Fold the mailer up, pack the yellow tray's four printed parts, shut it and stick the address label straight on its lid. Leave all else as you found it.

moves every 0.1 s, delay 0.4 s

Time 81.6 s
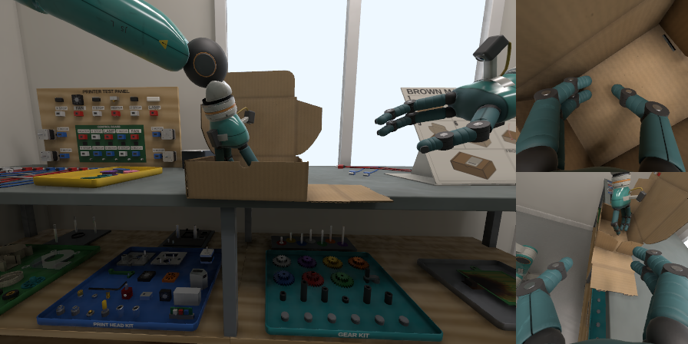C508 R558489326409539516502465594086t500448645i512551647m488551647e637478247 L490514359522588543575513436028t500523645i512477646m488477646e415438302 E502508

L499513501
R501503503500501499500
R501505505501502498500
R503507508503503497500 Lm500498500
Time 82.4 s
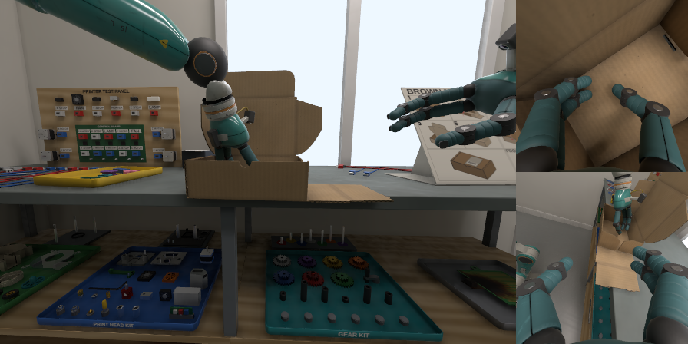C508 R560489323410540518503464593086t500448645i512551647m488551647e638478244 L490514359522588543575513436029t500523645i512477646m488478647e415438302 E502508

R511513521512509491500e500504497
R512512523513509491500e500506497 Lm500500501
R514510524515510490500e500506496
R516507525518510489500e501505493 Lm500501500
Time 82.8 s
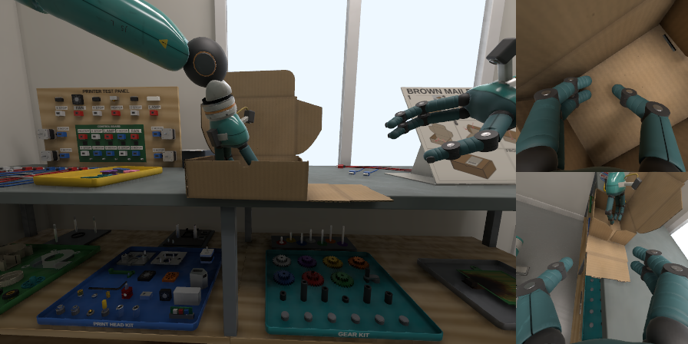C508 R562493329415544529507455589086t500448645i512551647m488551647e638479243 L490513359522588543576513436029t500523645i512477646m488476646e415438302 E502508

R517503524520510489500e501506492
R517498523522509489500e500506494
R517493522524508488500e500507493 Lt500510503
R516489519525507487500e500507493
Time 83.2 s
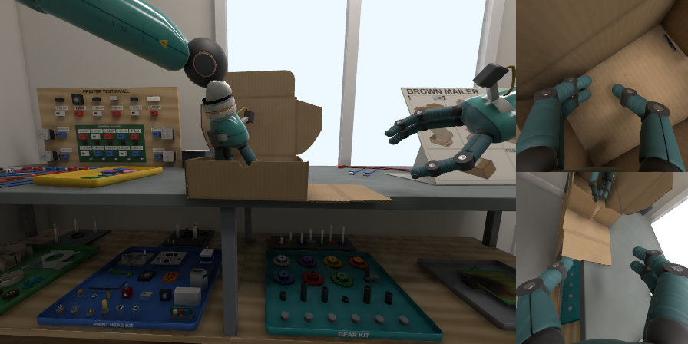C508 R568498339427547549511437577086t500448645i512551647m488551647e638482242 L490514359522588543576513436030t500524645i512477646m488476647e415438302 E502508

R515484516526506487500e500508492
R513480512528505487500e501507489
R510479506529503486500e500507490
R507478501530502485500e500508489
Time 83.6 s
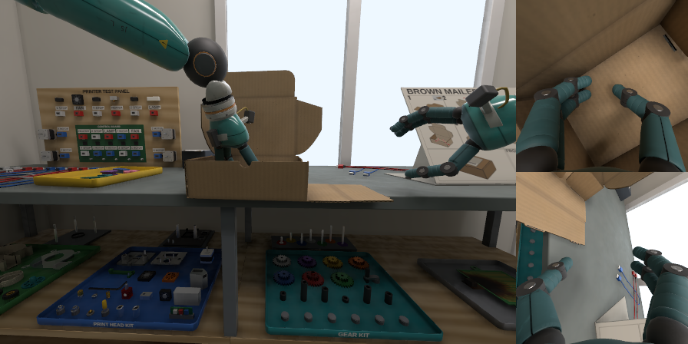C508 R576496349443538573507414551086t500448645i512551647m488551647e638485239 L490514359522588543576513436030t500524645i512477646m488476647e415438302 E502508

R504478496530500484500 Lt500509503
R500480490529498483500 Lm500501499
R496484485529497482500
R491488480528495481500e499508488
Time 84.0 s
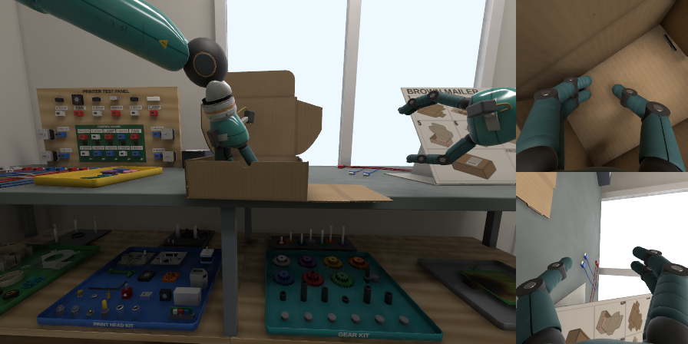C508 R581487354454515588491401512086t500448645i512551647m488551647e638488235 L490514359522588543576513436030t500524645i512477646m488476647e415438302 E502508

R487493476526493480500e499507488
R484499473524492480500 Lm500500501
R482505471523491480500e499506488
R481511469521490480500e498506490
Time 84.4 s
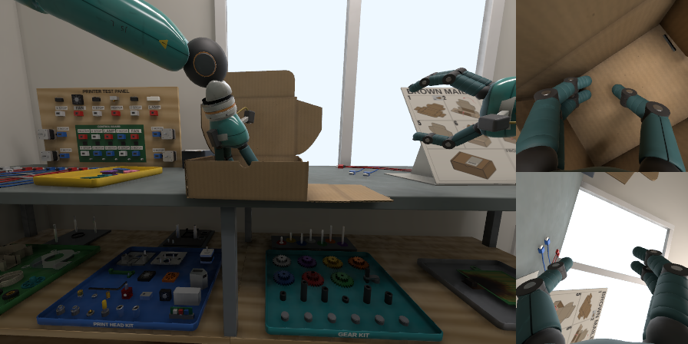C508 R581477349452487587466412468086t500448645i512551647m488551647e638491230 L490514359522588543576513436029t500523645i512477646m488477646e415438302 E502508

R481516468519489480500e499504489
R482520468516488481500e499503489 Lm500499500
R483523469514488482500e499502490
R485525471513489483500e499502491
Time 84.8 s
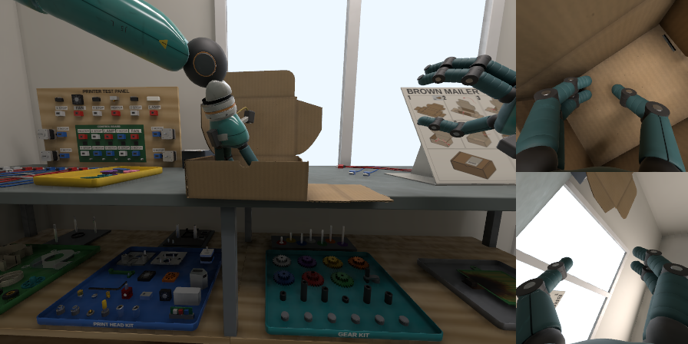C508 R574476336437473573449443435086t500448645i512551647m488551647e638494224 L490514359522588543576512436029t500523645i512477646m488477646e415438302 E502508

R488526472511489484500e499502491
R490526474508489485500e500500492
R492525477506490487500e500500494
R494523480506492489500e499501494 Lm500499501
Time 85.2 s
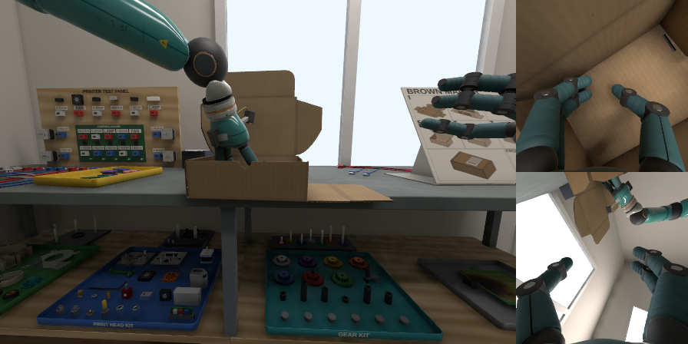C508 R566484321419478554450477416086t500448645i512551647m488551647e637496219 L490514359522588543576513436029t500523645i512477646m488477646e415438302 E502508

R497519484505493490500e499501495
R498516487503494492500e500499497
R499513491502495494500e500500498
R499508495501497496500e500500499
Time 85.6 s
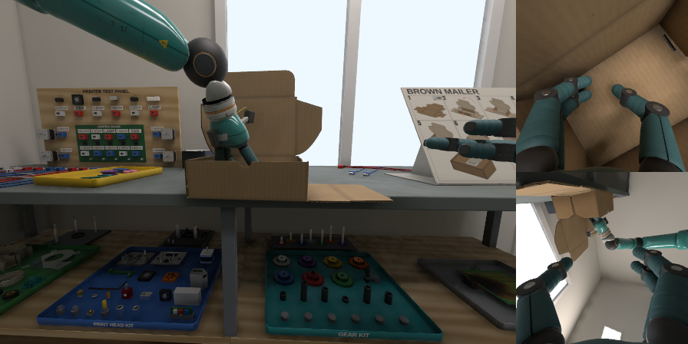C508 R561495309408490539461499408086t500448645i512551647m488551647e637497215 L490514359522588543576512436029t500523645i512477646m488477646e415438302 E502508

R500504498
R500502500
hold
hold
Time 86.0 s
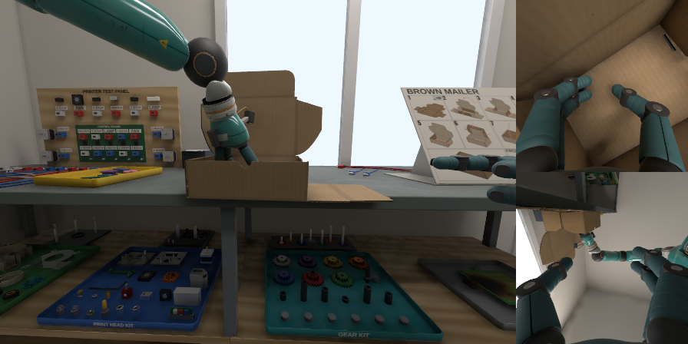C508 R560503302405500530470509405086t500448645i512551647m488551647e636497213 L490514359522588543576513436029t500523645i512477646m488477647e415438302 E502508

hold
Lm500498501
hold
R501500502
hold
R500501502
hold
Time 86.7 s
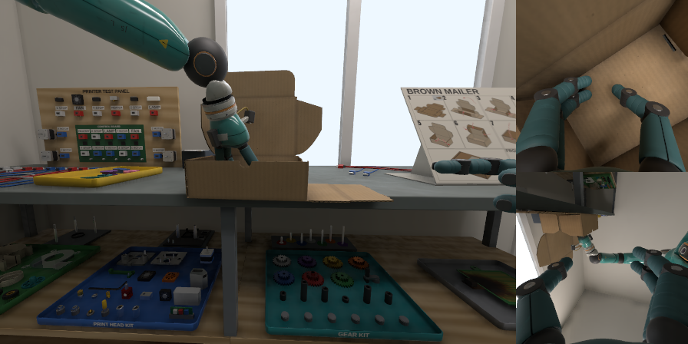C508 R560503301404501529471510405086t500448645i512551647m488551647e636497213 L490514359522588543576513436029t500523645i512477646m488477647e415438302 E502508

hold
R500515508
R501530516
R503540521
R503542523
R501540524
R496534524 Lm500497500
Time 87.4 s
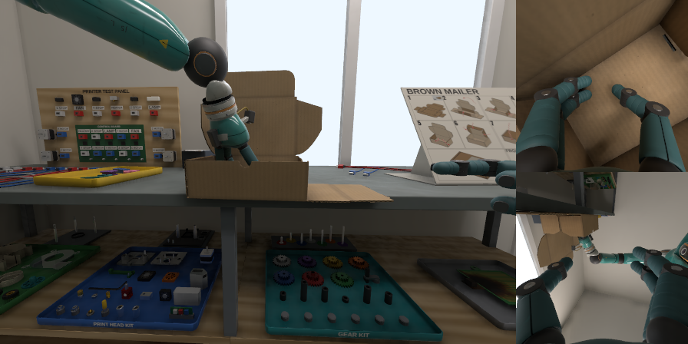C508 R560506302404501529471510405086t500448645i512551647m488551647e636498214 L490514359522588543576513436029t500523645i512477646m488477647e415438302 E502508

R486520522500500499500
R478505520
R478497516499500499500
R481494512 Lm500500501
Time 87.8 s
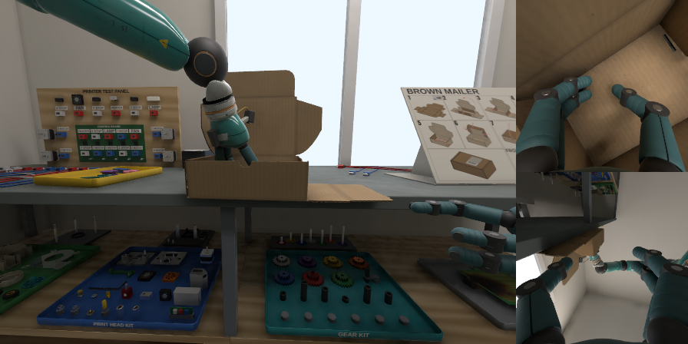C508 R560523312404501529471510405086t500448645i512551647m488551647e631509223 L490514359521588543576513436029t500523645i512477646m488477647e415438302 E502508

R490485507500501498500 Lm500501500
R496475503501501496500
R496469502502501491500 Lm500502500
R491468503504502487500
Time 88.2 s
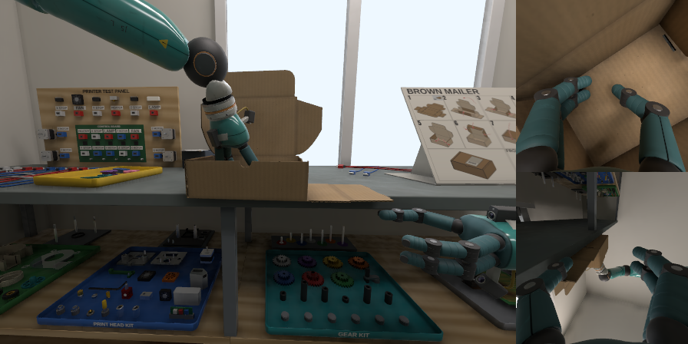C508 R552527320404501529472510405086t500448645i512551647m488551647e627514232 L490514359522588543576513436030t500523645i512477646m488475647e415438302 E502508

R482472505505504482500t500500501
R476480506505506478500 Lm500503500
R480490505504506482500
R486496504502505488500e503458516
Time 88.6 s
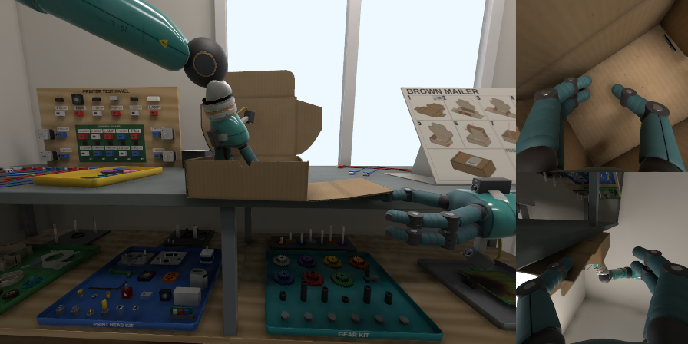C508 R549517321405508530471513405086t500448645i512551647m488551647e631506235 L490514359522588543576513436030t500523645i512477646m488475647e415438302 E502508

R488499504500505490500e499464517
R488499504500505490500e497464518 Lm500503499
R489499504500504491500
R488499503499504491500
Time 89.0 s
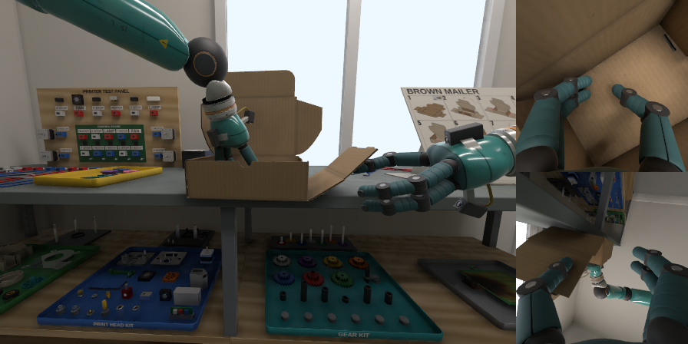C508 R541508323413531538470528409087t500448646i512551647m488551647e638482243 L490514359522588543576513436030t500523645i512477646m488476647e415438302 E502508

R487500503498504492500e494489517 Lt500509503m500501500
R487500504498505492500 Lm500499500
R488500505498506492500t500501499
R488501505498506492500
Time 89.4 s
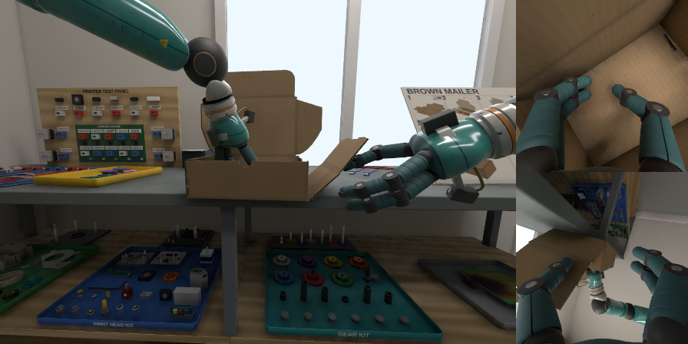C508 R536508324421542545468534411087t500448646i512551647m488551647e636467250 L490513359522588543576513436029t500523645i512477646m488477646e415438302 E502508

R484501508496506491500
R477499511492508490500
R477498511492508490500
R487499507495504494500
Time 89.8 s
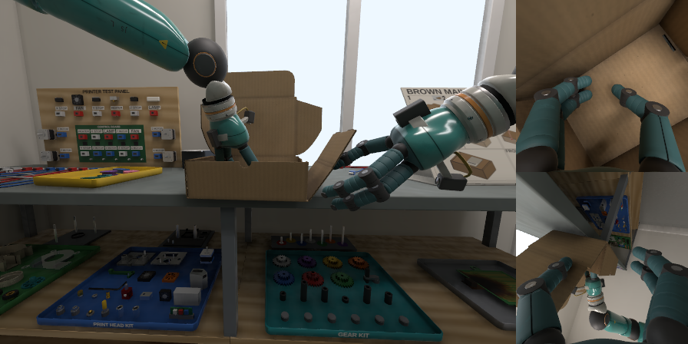C508 R531507325431552549465536413087t500447646i512551647m488551647e634466257 L490514359522588543576513436028t500523645i512477646m488478646e415439302 E502508

hold
Rt500500501 Lt500510502
hold
R499501502500500500500t500500501
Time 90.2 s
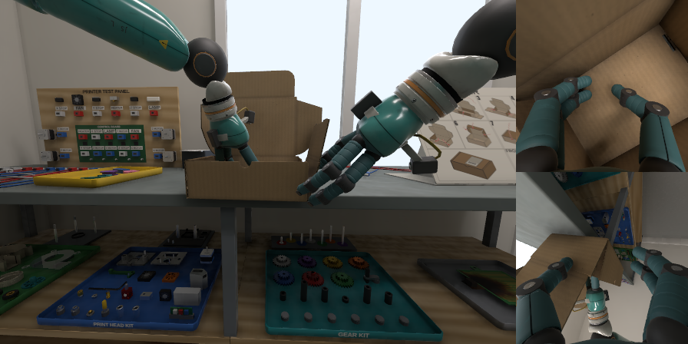C508 R523507328444565551460534415086t500448645i512551647m488551647e625474272 L490514359522588543576512436028t500523645i512477646m488478646e415439302 E502508

R498497506500503498500 Lm500499501
R496491511501506495500t500499500 L499513501
R494486514503507493500
R493484514506505493500 L499514500t500509503
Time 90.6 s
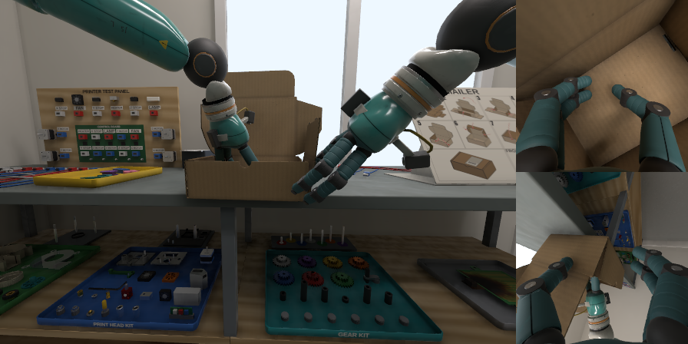C508 R522507329446567551460533414086t500448646i512551647m488551647e624474274 L490514359522588543576513436029t500523644i512477646m488478646e415439302 E502508

R493484512509502493500
R493484511512500492500 Lm500498501
R489489509509491492500 Lt500509503
R483496508503482492500 Lt500509504m500498502
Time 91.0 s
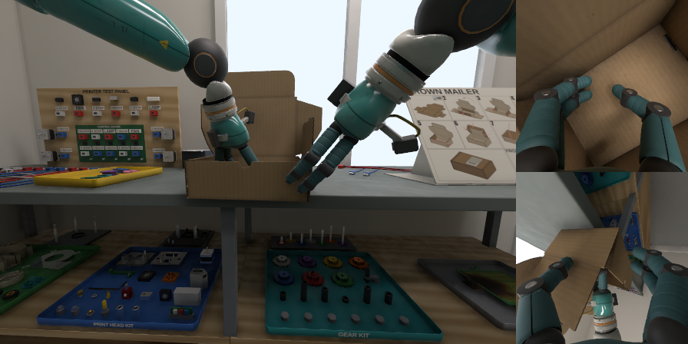C508 R520502333455569557456539419086t500448646i512551647m488551647e619474279 L490514359522588543576513436029t500523644i512477646m488478646e415439302 E502508

R481502510493482492500
R482506512483487491500
R487509513477493492500 L498515501m500498501
R492510512475498493500 Lt500511503
